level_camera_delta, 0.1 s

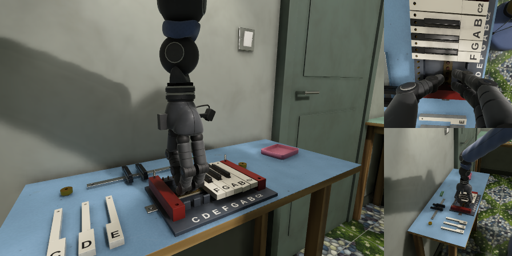R -22 200 405, 1 100 1, 48 0 -88, 15, tips 0 -20 177, 15 17 178, -15 18 178. Base. Camera 1047, 0 20 98, 100 1 0

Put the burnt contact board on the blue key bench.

R499510500500500500501t500500500i500500500m500500500 B500500500
